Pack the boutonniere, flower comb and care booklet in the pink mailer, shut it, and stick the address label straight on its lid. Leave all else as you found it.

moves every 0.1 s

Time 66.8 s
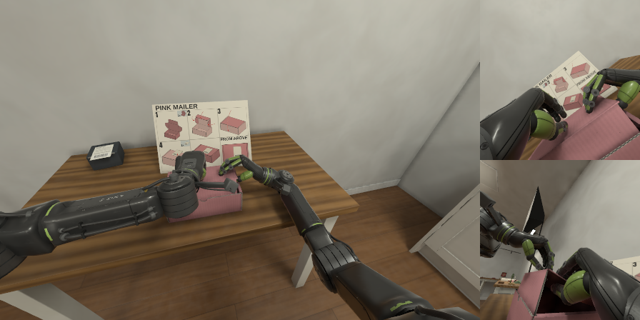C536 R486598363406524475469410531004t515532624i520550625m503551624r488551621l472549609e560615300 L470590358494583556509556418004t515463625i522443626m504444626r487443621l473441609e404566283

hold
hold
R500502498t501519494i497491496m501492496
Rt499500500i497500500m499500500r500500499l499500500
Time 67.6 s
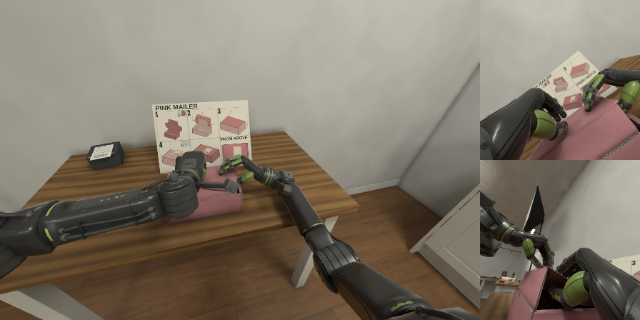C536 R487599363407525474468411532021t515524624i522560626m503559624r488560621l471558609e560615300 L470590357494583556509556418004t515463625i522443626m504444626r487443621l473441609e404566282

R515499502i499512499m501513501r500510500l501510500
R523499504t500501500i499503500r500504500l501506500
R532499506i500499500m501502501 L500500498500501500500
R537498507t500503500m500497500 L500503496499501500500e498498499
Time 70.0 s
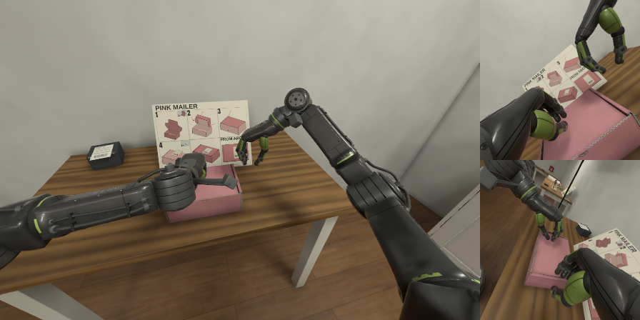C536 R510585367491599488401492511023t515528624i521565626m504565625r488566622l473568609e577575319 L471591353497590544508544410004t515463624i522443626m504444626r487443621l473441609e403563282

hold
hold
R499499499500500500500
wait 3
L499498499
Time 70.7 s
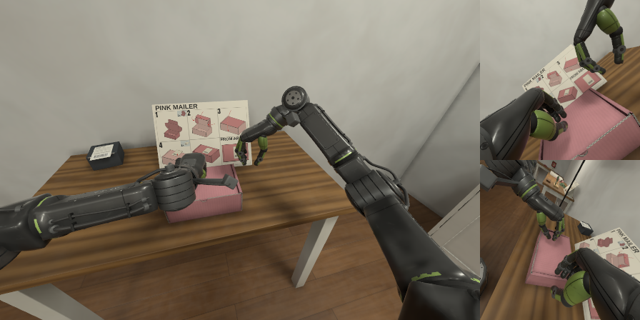C536 R510585366493599488401495510023t515528624i521565626m504565625r488566622l473568609e576573320 L471591353497590544508544410004t515463624i522443626m504444626r487443621l473441609e403563282

R499498498
hold
L499499498
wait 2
B503503500
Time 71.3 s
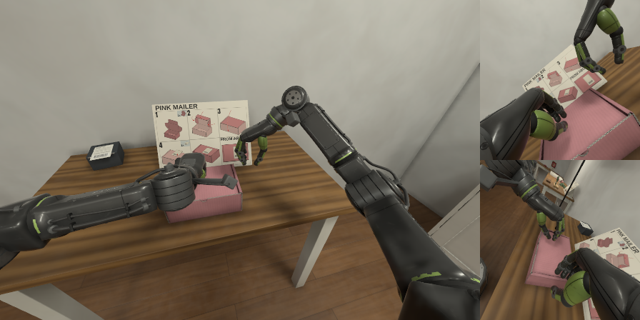C536 R509585366493599488401495510023t515528624i521565626m504565625r488566622l473568609e576573320 L471591353497590544508544410004t515463624i522443626m504444626r487443621l473441609e403563282

B512512500
B523523500
B531531500
B535535500
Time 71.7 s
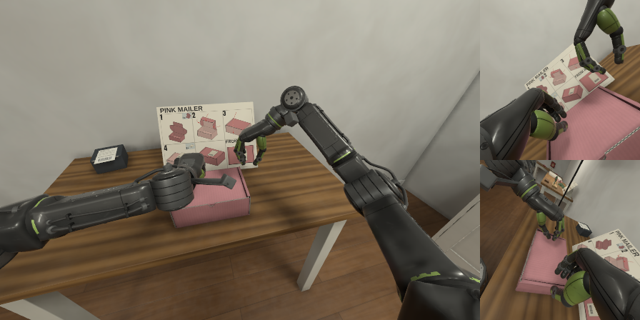C536 R508585367493599488401494510023t515528624i521565626m504565625r488566622l473568609e574573321 L470591353496590544508544411004t515463624i522443626m504444626r487443621l473441609e401563282

B534534500
B527527499
B516516499
hold
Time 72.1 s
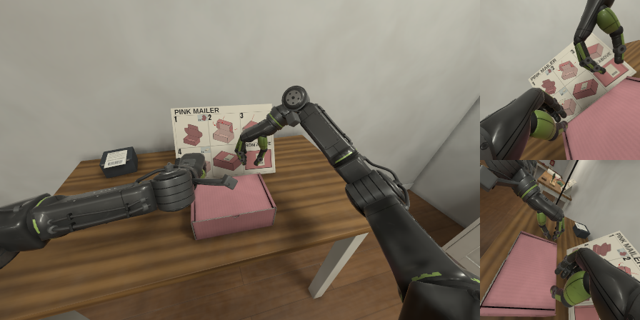C536 R510585365494599488401495510023t515528624i521565626m504565625r488566622l473568609e579573318 L472591352497590543508543410004t515463624i522443626m504444626r487443621l473441609e405562281

hold
hold
hold
hold
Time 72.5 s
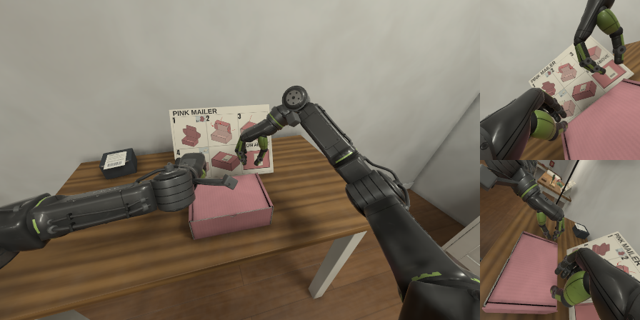C536 R509585366493599488401494510023t515528624i521565626m504565625r488566622l473568609e575574320 L471590353496590544508544411004t515463624i522443626m504444626r487443621l473441609e402563283

hold
hold
hold
hold
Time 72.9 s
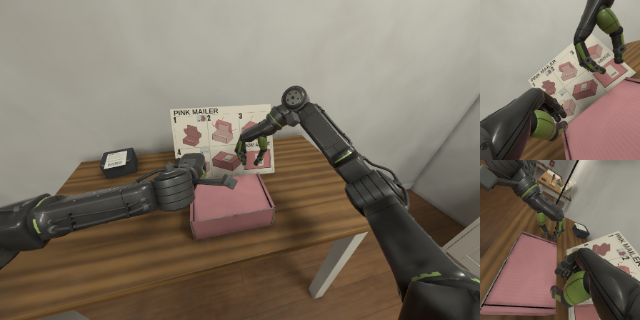C536 R509585366493599488401495510023t515528624i521565626m504565625r488566622l473568609e576573320 L471591353497590544508544410004t515463624i522443626m504444626r487443621l473441609e403563282

hold
Rt500503500i500494500m500495500r500495500l500495500 L491499502501499500500t500511500i499490500m500490500r501491500l499490500
L481499505502498500500t500513500i499487500m500488500l500489500
R500500498t500504500i500494499m500495500r500495500l500494500 L468499508503497501500m500489500r501491500l500489500
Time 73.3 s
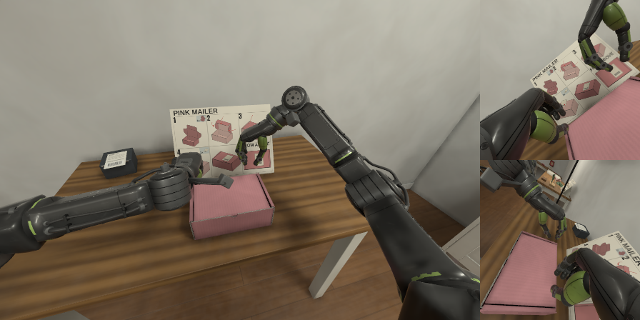C536 R509585366493599488401495510017t516530624i521561626m504562625r488562622l473564609e576573320 L467591354496589545509545411020t515470625i521436626m504436625r488437621l472433609e400563280

R502501496t499503500i500495499m500495500r500495500l500495500 L459499511504496501500r500493500
R507506494t499503500i500497500r500496500 L454498512505495501500e477501480
R512510492t500503500 L453498513506495501500e480499481
R512510492t500504500 L453498514506495501500
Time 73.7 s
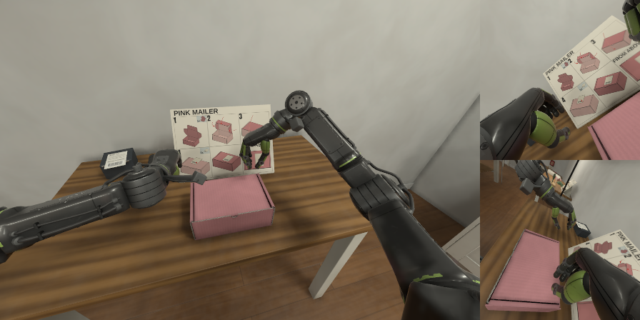C536 R513588364493599488401495510008t515533624i521557625m504557625r488558622l473559609e580576318 L448591359491586551514551415030t515475624i521430626m504431626r488430621l472428609e392564272

R508507494t500504500 L454499513505495501500
R503502496t500503499i500497499m500498499 L453498513505495502500
Rt500501500i499500500m500499500 L453498514506494502500e488502485
R500499499t500503499i500498499m500499500 L453498514506494501500e490501487
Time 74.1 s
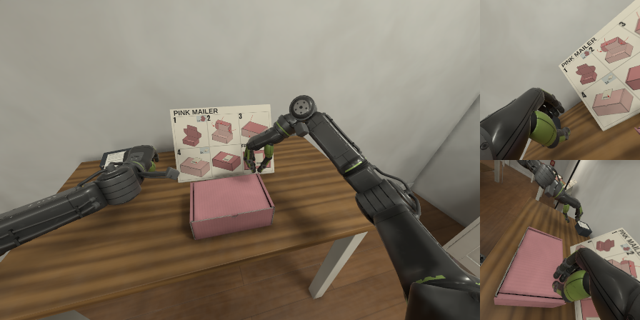C536 R515590363493599488401494510003t515537624i521555625m504556625r488557622l473559609e583578317 L428590366485581556519558421030t515475624i521430626m504431626r488430621l472428609e385565265

Rt501508498i500496499m500498500 L453498513505495501500e491503487
Rt500498500i500501500m500501500 L453499513505495501500e492503488
Rt500497501 L454498513506495501500e495503492
L454499514506495502500e496504493
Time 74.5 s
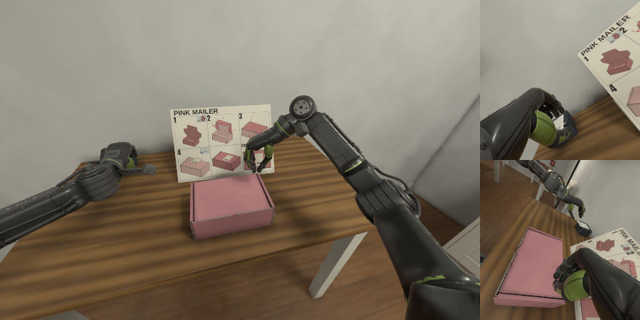C536 R515590363493599488401495510002t515538623i521555625m504556625r488557622l473559609e583578317 L407590372479577561524564427030t515475624i521430626m504431626r488430621l472428609e382566260

Rt500499501 L454498514506495502500
L455498513505495501500
L457498512505495501500
L466499510504496501500
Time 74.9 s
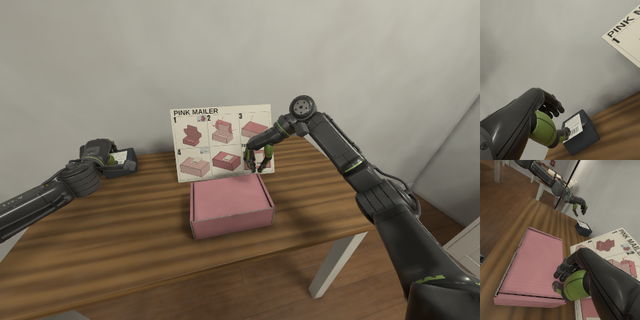C536 R515590363493599488401495510004t515537624i521556625m504557625r488557622l473559609e583578317 L387590378473572564528570434030t515475624i521430626m504431626r488430621l472428609e381568258

L478498506503497501500
L489498502
hold
hold
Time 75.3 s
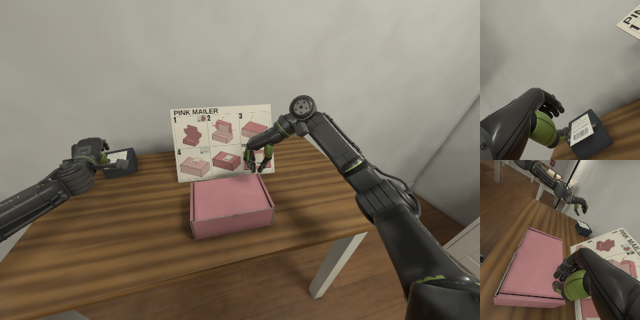C536 R515590363493599488401495510004t515537624i521556625m504557625r488557622l473559609e583578317 L380589380470570565529572436030t515475624i521430626m504431626r488430621l472428609e382569259

hold
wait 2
R501499500 L502499500
hold
R501499499
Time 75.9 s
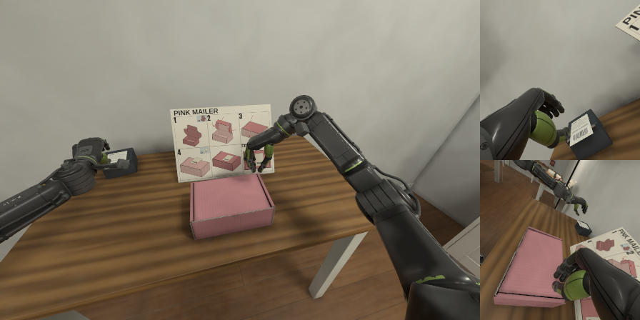C536 R515590363493599488401495510004t515537624i521556625m504557625r488557622l473559609e583578317 L381590380470570565529572436030t515475624i521430626m504431626r488430621l472428609e382569259

hold
hold
L499504500504500501500
L498511501507500503500e503513500
L497521503511500505500e508525504
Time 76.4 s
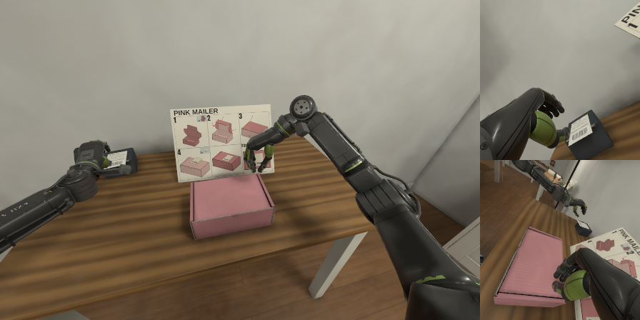C536 R515590363493599488401495510004t515537624i521556625m504557625r488557622l473559609e583578317 L380593381468564570526577442030t515475624i521430626m504431626r488430621l472428609e382572259

L496527506515500506500e513533505
L496533507515500506500
L495532509512500505500
L496528511507500503500
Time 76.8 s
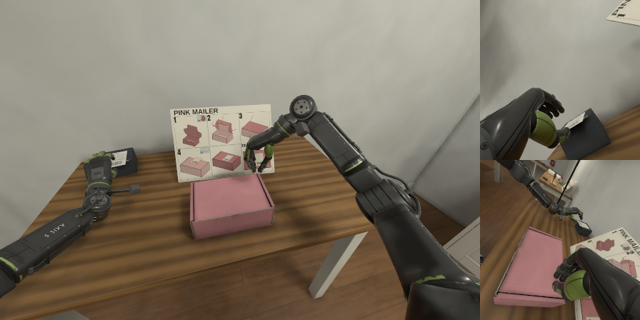C536 R515590363493599488401495510004t515537624i521556625m504557625r488557622l473559609e583577317 L377606385464548580520588457030t515475624i521430626m504431626r488430621l472428609e389586262

L496520513
L495510513500500500500
L495503512
L496498508500500500500
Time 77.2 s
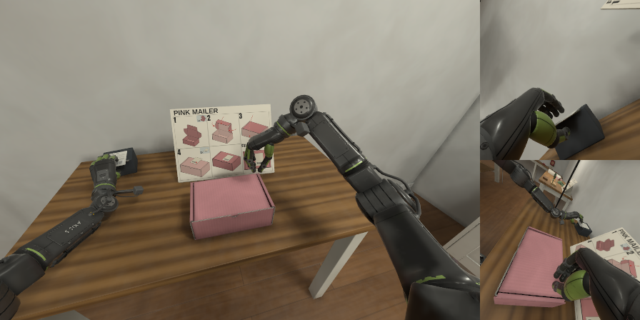C536 R515590363493599488401495510004t515537624i521556625m504557625r488557622l473559609e583577317 L375611391464547580519588457030t515475624i521430626m504431626r488430621l472428609e396588268

L497498505
L498498502
hold
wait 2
L501499499t500494500i500507500m500506500r500505500l500505500
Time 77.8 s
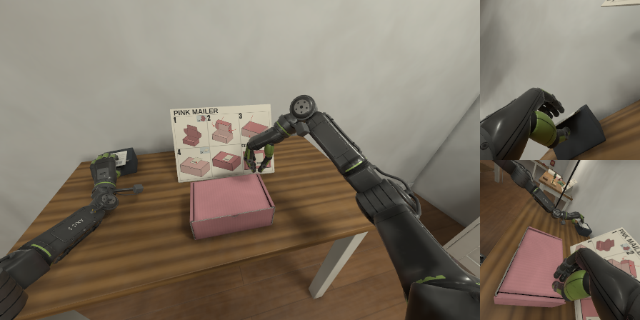C536 R515590363493599488401495510004t515537624i521556625m504557625r488557622l473559609e583578317 L374611392464547580519588457030t515475624i521430626m504431626r488430621l472428609e398588270

L501500499
Li500507500m500506500r500505500l500505500
L500498498t500496500i500507500m500506500r500505500l500505500
Lt500496500i500507500m500506500r500505500l500505500
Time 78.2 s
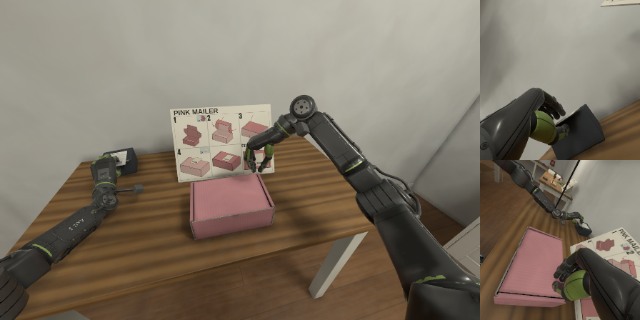C536 R515590363493599488401495510004t515537624i521556625m504557625r488557622l473559609e583578317 L374611392464547580519588457016t515469624i521439626m504438626r488436621l472434609e398588270

Lt500496500i500507500m500506500r500505500l500505500
Lt500496500i500507499m500506499r500505500l500505500
Lt500496500i500506499m500506499r500505500l500505500
Lt500495500i500502499m500506500r500505500l500505500
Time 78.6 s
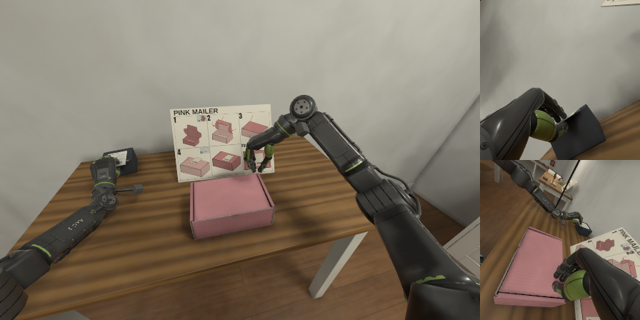C536 R515590363493599488401495510004t515537624i521556625m504557625r488557622l473559609e583578317 L374611392464547580519588457003t515464624i521446626m504446625r488443622l472441609e398588270

Lt500495500m500502500r500505500l500505500
L501499499t500499499i500502499r500507500l500507500
Lt500493497i500505499m500502498r500507500l500507500
L500497500t501489496i500508498m501504498
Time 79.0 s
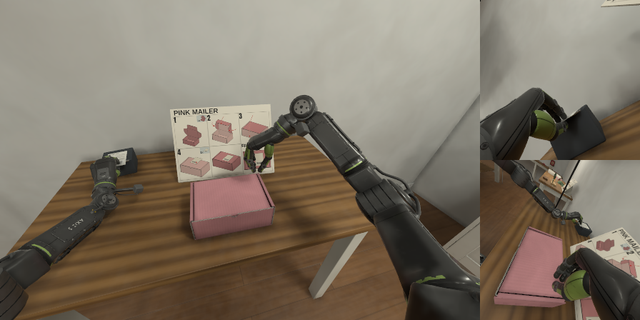C536 R515590363493599488401495510004t515537624i521556625m504557625r488557622l473559609e583578317 L374611392464547580519588457001t515463624i521447625m504447626r487449622l472449610e398588270

L500494499t501485495i499508497m501505498r500503499
L500490499i499507497r501503498
L500486499r501504498
L500480498
